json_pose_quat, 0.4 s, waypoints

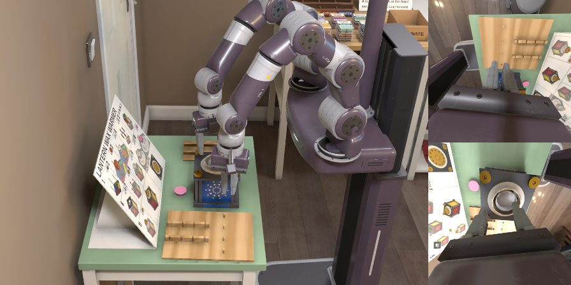R 407 61 179, -3 2 -100, -98 -19 2, 54. L 375 266 184, 0 -1 -100, 96 -28 0, 13. Base. Camera 552 1551 1213, -9 -82 -56, -100 9 1
{"right": {"position": [0.407, 0.061, 0.179], "rotation": [0.001, 0.771, -0.636, -0.018], "gripper": 0.054}, "left": {"position": [0.375, 0.266, 0.184], "rotation": [0.003, 0.799, 0.601, -0.004], "gripper": 0.013}, "base": [0.000, 0.000, 0.000]}

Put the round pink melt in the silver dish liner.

{"right": {"position": [0.441, 0.054, 0.179], "rotation": [0.009, 0.598, -0.801, -0.035]}}
